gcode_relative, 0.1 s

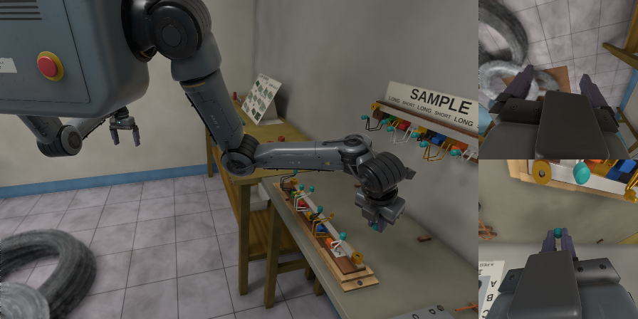R 65 -726 934, 32 -28 -90, 70 71 2, 15. L 505 238 912, 0 0 -100, 0 -100 0, 94. Base. Camera -493 -440 1387, 88 13 -46, 15 -99 0

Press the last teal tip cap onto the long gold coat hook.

T1 G91 G1 X5.9 Y23.1 Z7.5 A-0.5 B-0.1 C3.4 S0.0
